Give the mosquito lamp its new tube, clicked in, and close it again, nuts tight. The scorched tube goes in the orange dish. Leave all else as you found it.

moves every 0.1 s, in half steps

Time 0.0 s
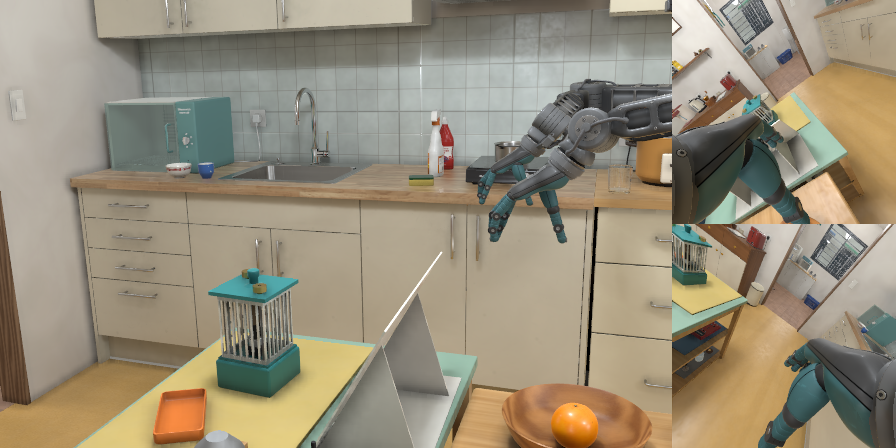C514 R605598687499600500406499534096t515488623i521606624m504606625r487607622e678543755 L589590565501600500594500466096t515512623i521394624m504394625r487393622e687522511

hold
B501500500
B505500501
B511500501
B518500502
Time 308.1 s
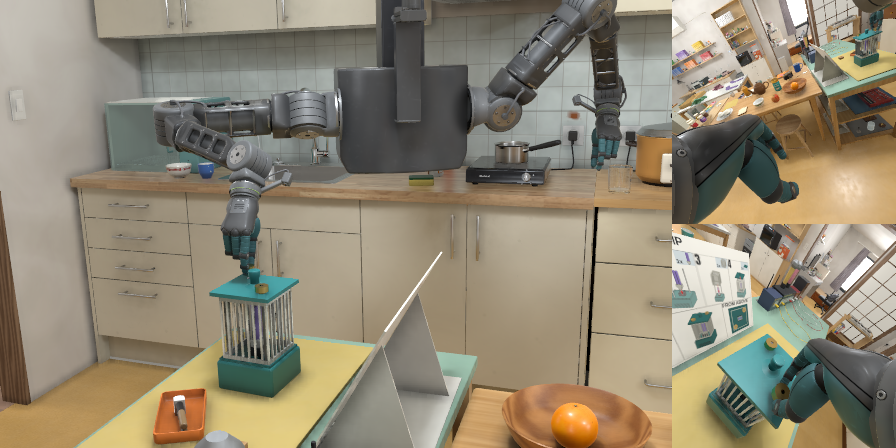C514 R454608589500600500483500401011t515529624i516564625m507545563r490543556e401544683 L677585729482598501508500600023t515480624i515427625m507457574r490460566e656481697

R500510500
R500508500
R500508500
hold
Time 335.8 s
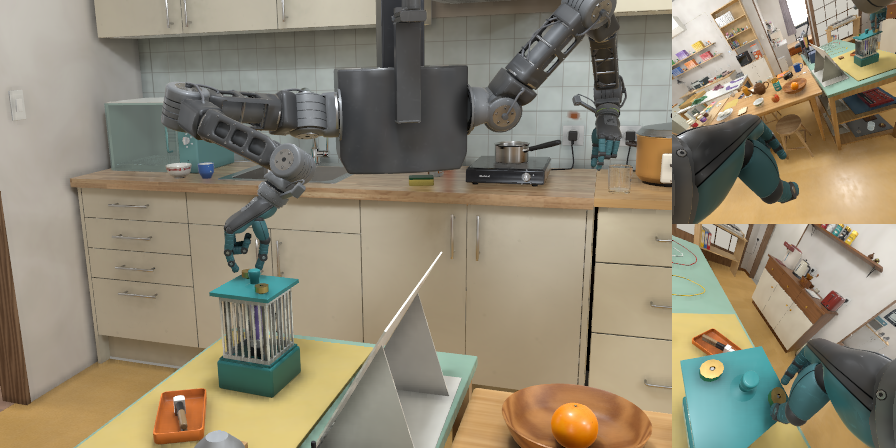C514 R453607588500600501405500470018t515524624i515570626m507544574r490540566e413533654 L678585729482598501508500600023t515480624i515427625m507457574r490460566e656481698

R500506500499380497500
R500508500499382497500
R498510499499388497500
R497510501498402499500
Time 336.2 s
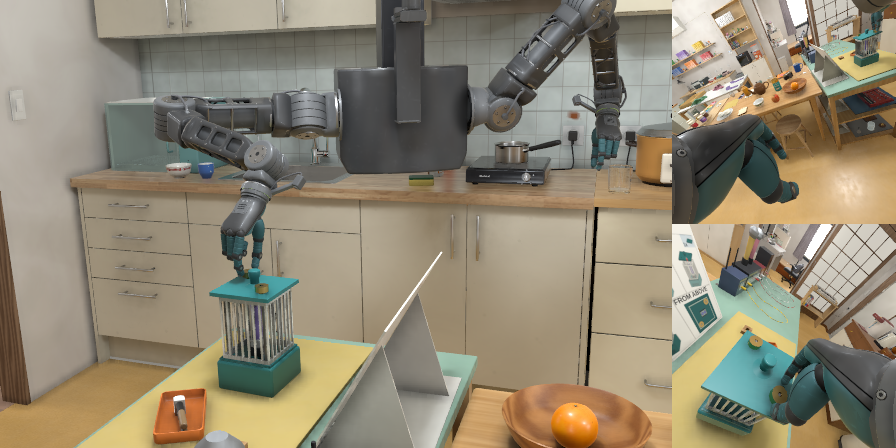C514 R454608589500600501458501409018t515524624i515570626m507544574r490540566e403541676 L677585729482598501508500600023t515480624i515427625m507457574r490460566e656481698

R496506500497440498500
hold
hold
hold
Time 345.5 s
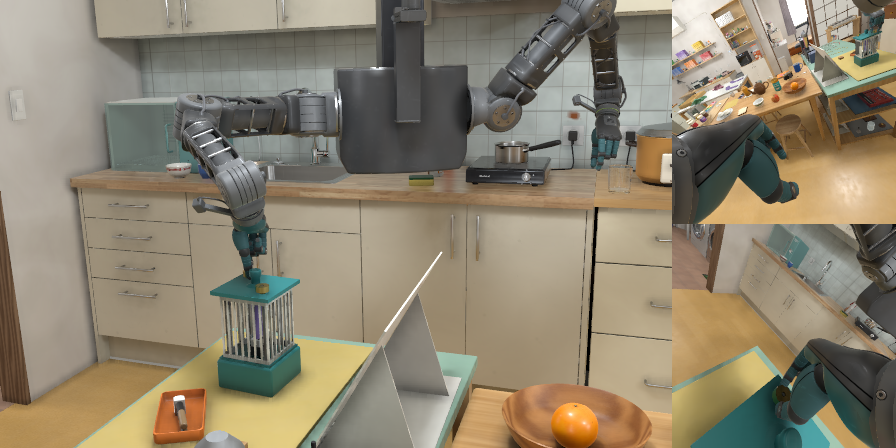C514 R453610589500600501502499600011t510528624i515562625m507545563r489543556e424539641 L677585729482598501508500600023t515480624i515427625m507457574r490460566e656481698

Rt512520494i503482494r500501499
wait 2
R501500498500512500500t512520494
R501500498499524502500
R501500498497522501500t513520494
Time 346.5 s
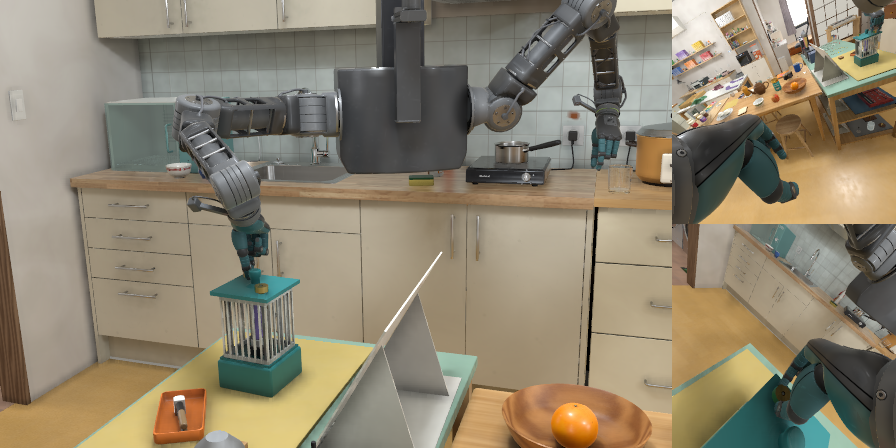C514 R454610590500600500514500599011t511528624i516563626m507545563r490543555e423539642 L677585729482598501508500600023t515480624i515427625m507457574r490460566e656481698

hold
hold
R499500497498512499500
R499500497498522499500
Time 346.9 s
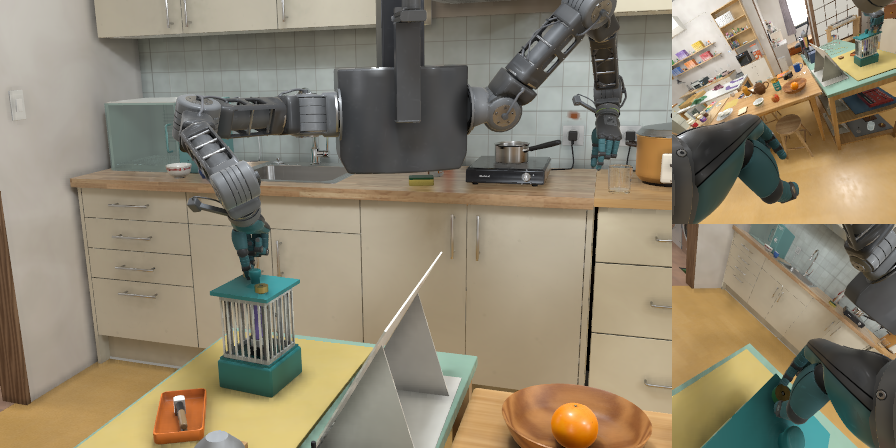C514 R454610589500600501516499599011t511529624i516563626m507545563r490543555e423539642 L678585729482598501508500600023t515480624i515427625m507457574r490460566e656481698

R498498496500520500500
hold
hold
R499500497497500501500
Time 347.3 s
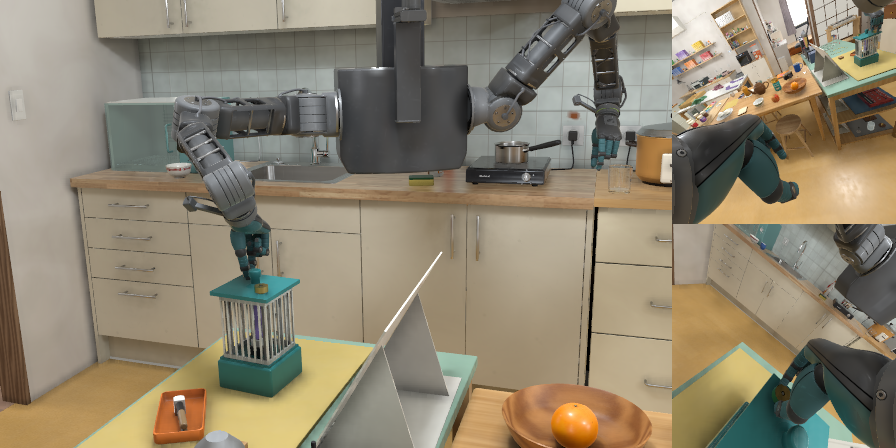C514 R454610589501600501524499597011t511528624i516563626m507545563r490543555e422540642 L678585729482598501508500600023t515480624i515427625m507457574r490460566e656481698

hold
hold
hold
R498498496500514500500
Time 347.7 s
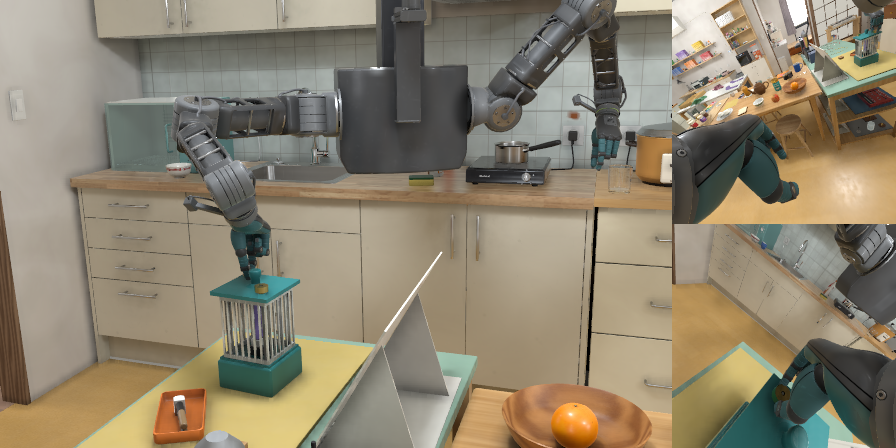C514 R454610589500600500524499597011t511529624i516563626m507545563r490543555e422539642 L677585729482598501508500600023t515480624i515427625m507457574r490460566e656481698

R498500496500522500500
R498500496497518501500
R498500496497508501500
hold
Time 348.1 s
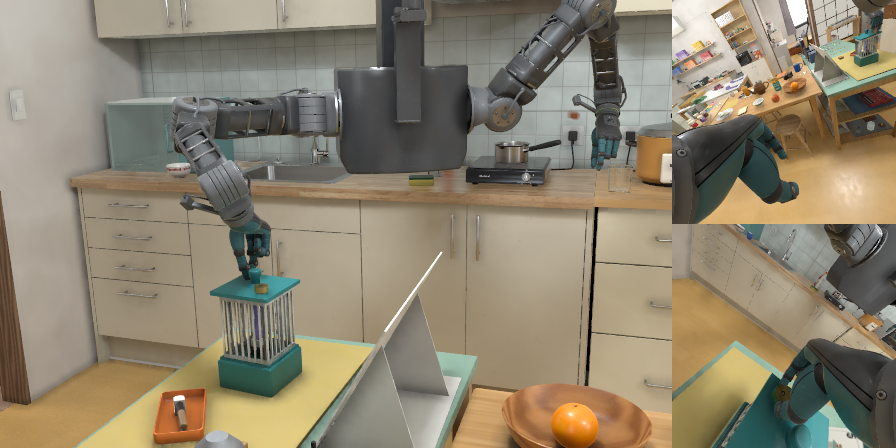C514 R454610589500600500534500594011t511528624i517563626m507545563r490543555e421540643 L677585729482598501508500600023t515480624i515427625m507457574r490460566e656481698

hold
hold
R499500497499516502500
R499500497499530502500
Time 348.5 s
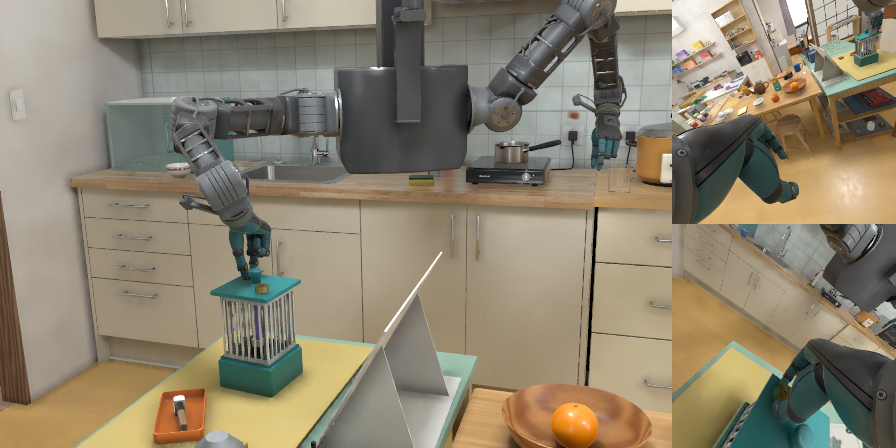C514 R454610590500600501540499592008t518531624i516563626m507545563r490543555e421540644 L677585729482598501508500600023t515480624i515427625m507457574r490460566e656481698

R499500497498524499500
R500500496498510499500t504515495
R501500494t496509497i503481493
Rt495508498
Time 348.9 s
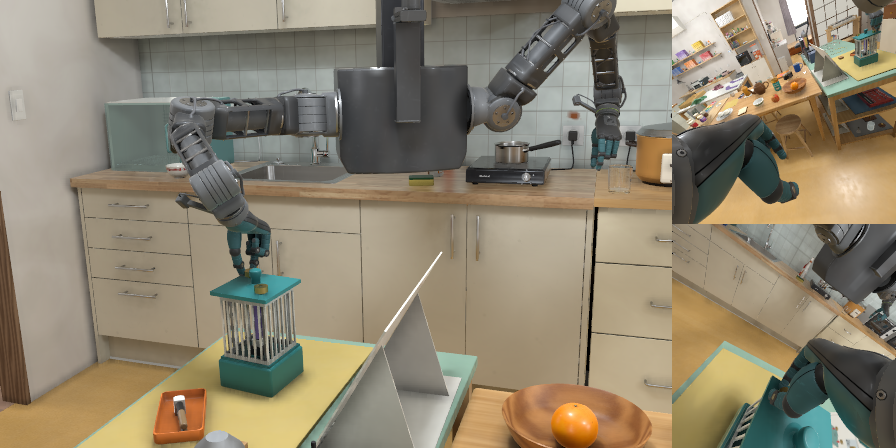C514 R454610590500600501547499588000t525538622i516559625m507545563r490543555e419540645 L677585729482598501508500600023t515480624i515427625m507457574r490460566e656481698

Rt494508498
Rt494509497
hold
Rt494509497
hold
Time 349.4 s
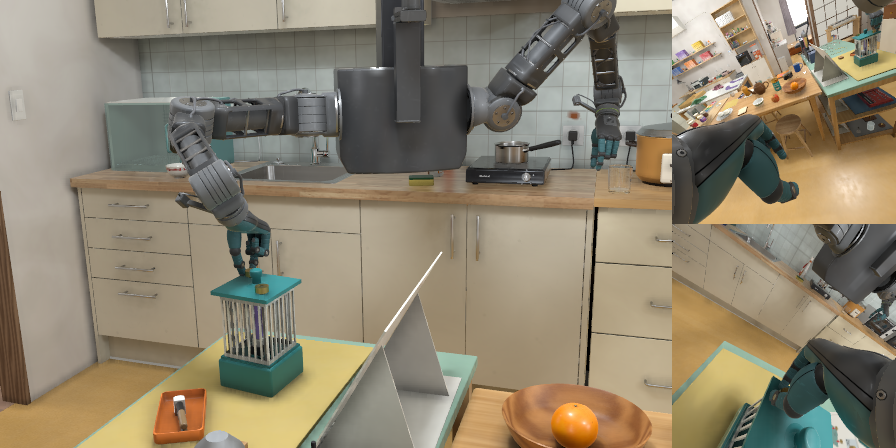C514 R453610590500600501548499588000t523538622i516559625m507545563r490543555e419540645 L677585729482598501508500600023t515480624i515427625m507457574r490460566e656481698

hold
Rt494510497i503481493
hold
hold
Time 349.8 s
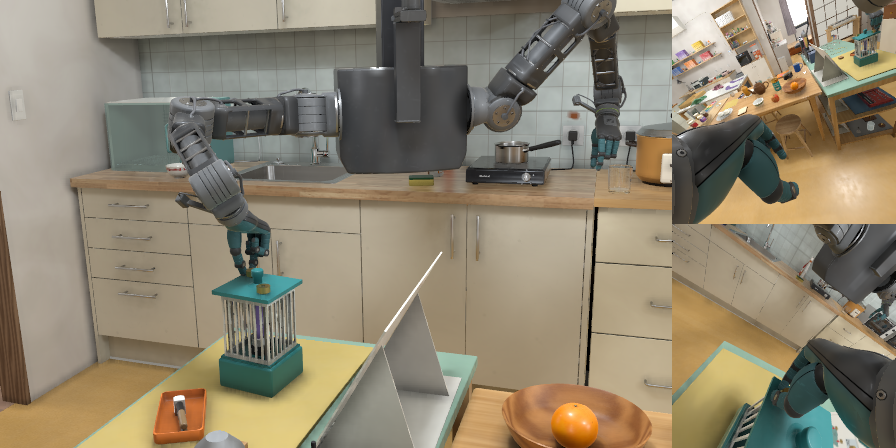C514 R453610590500600501548499588000t521539622i516558625m507545563r490543555e419540646 L677585729482598501508500600023t515480624i515427625m507457574r490460566e656481698

hold
Rt496508497i504481492
hold
hold
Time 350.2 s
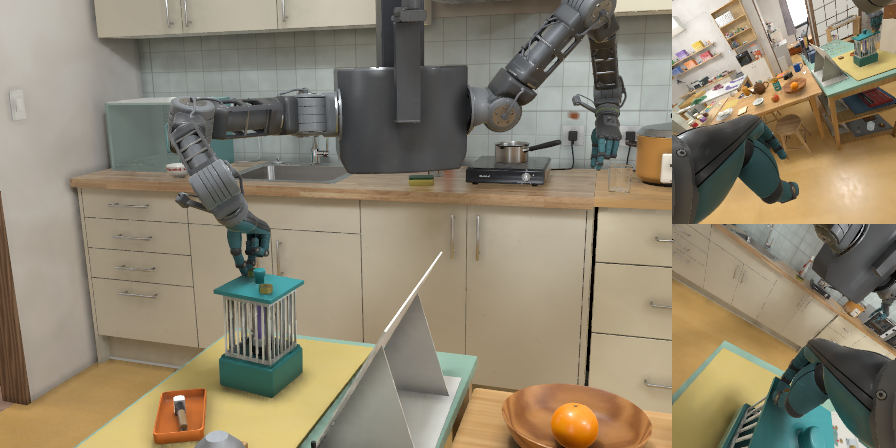C514 R453610589500600501548499588000t519540622i520550623m507545563r490543555e419540645 L677585729482598501508500600023t515480624i515427625m507457574r490460566e656481698

Rt498511496i499489495
hold
Rt499507497i499495498m500499501r500500501
Rt499496501i499508502m500501504r500499505
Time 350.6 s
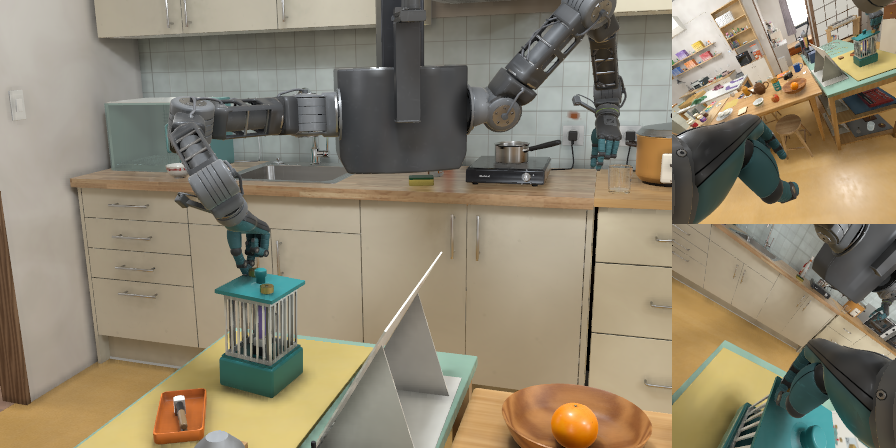C514 R453610589500600501548499588000t516540622i518548622m507545563r490543556e419540645 L677585729482598501508500600023t515480624i515427625m507457574r490460566e656481698

Rt499485502i498520503m500499509r500497507
Rt498482503i497523504m500499505r500499506
Rt499483502i498522503m499500503r500499506
Ri498514501m499500502
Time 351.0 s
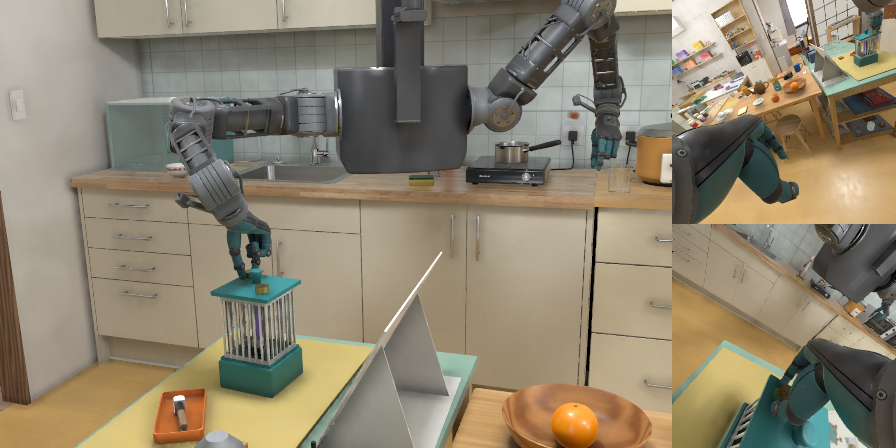C514 R454610589500600500548500588018t515524624i515570626m507544570r490541563e419540645 L677585729482598501508500600023t515480624i515427625m507457574r490460566e656481698

Rt500498500i499503500
Rt500501500i500497500m500500502
Rt500502500m500500502
Ri500496500
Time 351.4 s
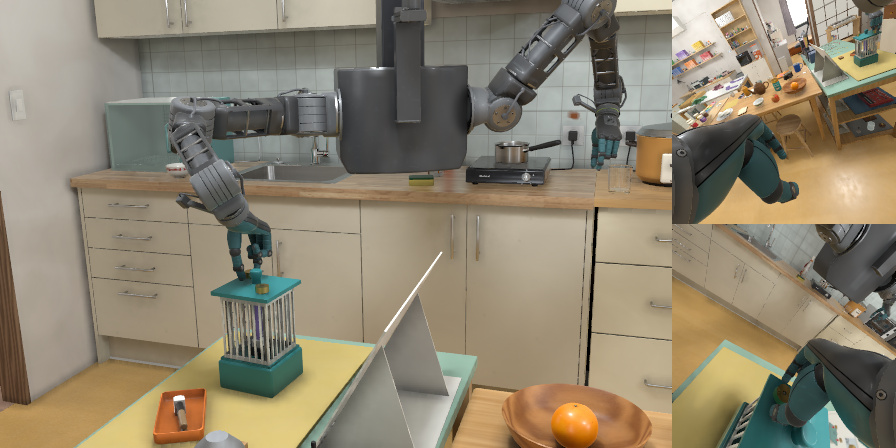C514 R454610589500600500547500588021t515522624i515572626m506544572r490540566e419540645 L677585729482598501508500600023t515480624i515427625m507457574r490460566e656481698

hold
Rm500500501
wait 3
R500470500t500496500i500504500
R499442502
